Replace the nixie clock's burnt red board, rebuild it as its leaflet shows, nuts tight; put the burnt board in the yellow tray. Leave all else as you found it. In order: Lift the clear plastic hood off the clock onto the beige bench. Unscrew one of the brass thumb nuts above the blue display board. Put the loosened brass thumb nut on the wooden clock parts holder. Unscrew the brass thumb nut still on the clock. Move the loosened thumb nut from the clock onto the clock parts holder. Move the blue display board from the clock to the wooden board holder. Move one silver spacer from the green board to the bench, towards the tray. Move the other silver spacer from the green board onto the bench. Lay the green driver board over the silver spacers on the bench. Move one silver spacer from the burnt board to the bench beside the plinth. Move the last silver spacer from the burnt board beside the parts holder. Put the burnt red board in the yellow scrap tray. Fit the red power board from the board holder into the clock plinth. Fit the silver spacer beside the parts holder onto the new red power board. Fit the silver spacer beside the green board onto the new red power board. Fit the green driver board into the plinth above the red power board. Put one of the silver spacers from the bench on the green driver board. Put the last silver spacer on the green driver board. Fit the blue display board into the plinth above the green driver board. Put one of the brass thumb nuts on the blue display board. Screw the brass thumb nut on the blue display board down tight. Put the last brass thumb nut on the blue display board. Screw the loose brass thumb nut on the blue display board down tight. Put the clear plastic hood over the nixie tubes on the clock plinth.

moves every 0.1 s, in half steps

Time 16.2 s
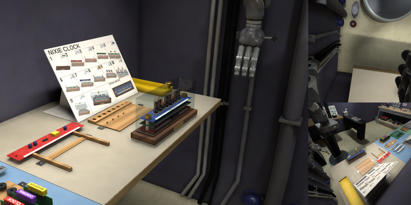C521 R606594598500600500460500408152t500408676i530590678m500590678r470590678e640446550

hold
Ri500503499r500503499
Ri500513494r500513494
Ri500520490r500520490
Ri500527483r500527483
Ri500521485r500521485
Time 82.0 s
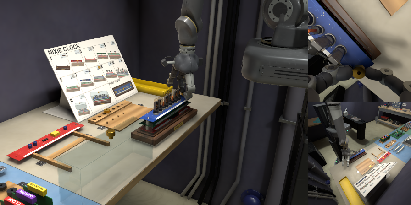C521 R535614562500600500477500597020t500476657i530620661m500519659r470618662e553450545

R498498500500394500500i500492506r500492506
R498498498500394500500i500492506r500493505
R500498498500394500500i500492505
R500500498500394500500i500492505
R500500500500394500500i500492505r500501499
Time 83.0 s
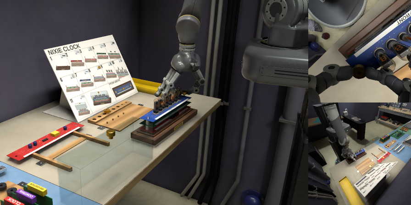C521 R535613562500600500404500474019t500477657i530599675m500519659r470603674e561449551

R500494500
hold
hold
hold
R498476500500498500500
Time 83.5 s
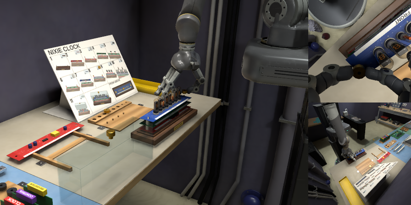C521 R535612562500600500403500474019t500477657i530599675m500519659r470603674e562448551

R490456501500496500500
R457468509500486500500
R422494517500472500500
R403514521498468498500
R399520521498466500500e462548538
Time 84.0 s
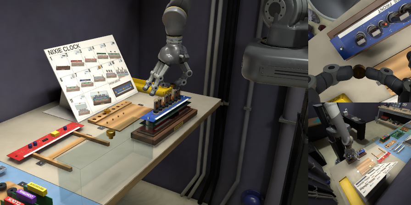C521 R520607565501600500410501457019t500477657i530599675m500519659r470603674e562449553

R403522519500466502500e462552538
R403522521502466502500
R401524521502466502500
R401524521500466500500
R401522521500466502500
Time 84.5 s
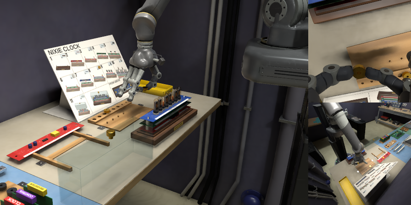C521 R492613571501600499429500430019t500477657i530599675m500519659r470603674e550465562

R403524521502468502500
R407532520502468502500
R418542517500470502500
R449556510500482502500
R481564506502494502500
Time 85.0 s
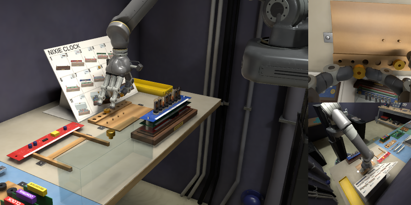C521 R469624576501600499451500413019t500477657i530599675m500519659r470603674e538485566

R498550500
R502530500m500495499r500504498
R502512500t500501500m500498500r500502499
Rt500499500m500501500r500499500
R500506498t500497500m500502499r500498501
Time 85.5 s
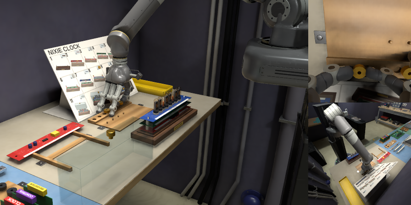C521 R469632576500600499451499413020t500476657i530601674m500520660r470604673e536491567

Rt500496500m500503499r500498501
Rt500496500m500503499r500499501
Ri500502499m500503500r500501500
Rr500499500
Ri500502499r500503498
